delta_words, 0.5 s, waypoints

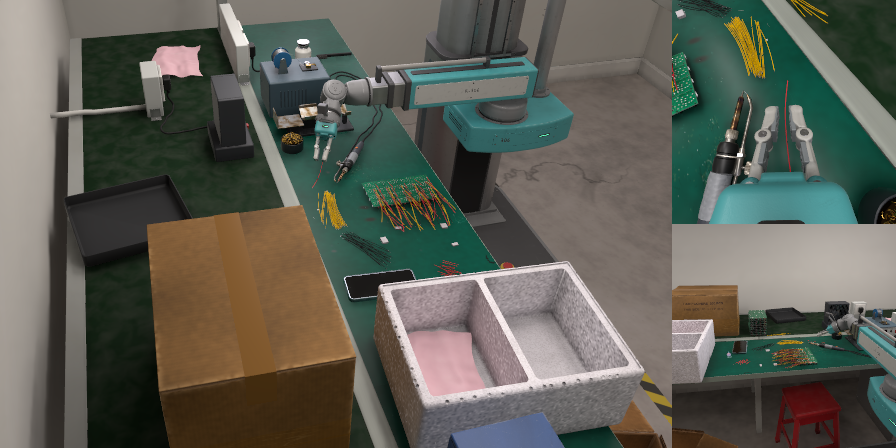R -7 1060 1615, -16 52 -84, -98 0 19, 10. Camera 1861, 2 62 78, 100 -3 0

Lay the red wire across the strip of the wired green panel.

R down 18
